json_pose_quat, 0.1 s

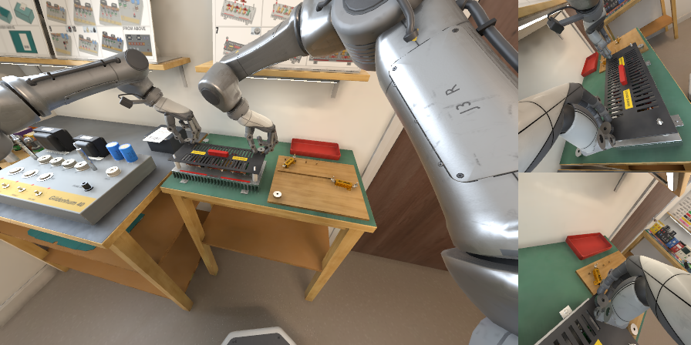R 633 -51 98, 0 0 -100, 7 -100 0, 21, tips 16 33 135, 26 71 136, 7 71 136, -11 43 71. L 717 212 99, 0 0 -100, -7 100 0, 22, tips 16 -34 135, 26 -71 135, 7 -71 136, -11 -44 72. Base. Head -5 41. Camera 141 -5 421, 75 -6 -65, -8 -100 0
{"right": {"position": [0.633, -0.051, 0.098], "rotation": [0.002, 0.999, 0.037, 0.002], "gripper": 0.021, "thumb": [0.016, 0.033, 0.135], "index": [0.026, 0.071, 0.136], "middle": [0.007, 0.071, 0.136], "ring": [-0.011, 0.043, 0.071]}, "left": {"position": [0.717, 0.212, 0.099], "rotation": [0.000, -0.035, 0.999, -0.002], "gripper": 0.022, "thumb": [0.016, -0.034, 0.135], "index": [0.026, -0.071, 0.135], "middle": [0.007, -0.071, 0.136], "ring": [-0.011, -0.044, 0.072]}, "base": [0.000, 0.000, 0.000], "head": [-0.082, 0.708]}

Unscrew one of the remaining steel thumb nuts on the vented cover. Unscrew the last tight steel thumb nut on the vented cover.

{"right": {"rotation": [0.002, 0.999, 0.037, 0.000], "gripper": 0.003, "thumb": [0.017, 0.047, 0.130], "index": [0.024, 0.059, 0.133], "middle": [0.006, 0.061, 0.132], "ring": [-0.011, 0.043, 0.068]}, "left": {"position": [0.718, 0.212, 0.098], "gripper": 0.003, "thumb": [0.017, -0.047, 0.130], "index": [0.025, -0.064, 0.133], "middle": [0.007, -0.062, 0.132], "ring": [-0.011, -0.044, 0.069]}}
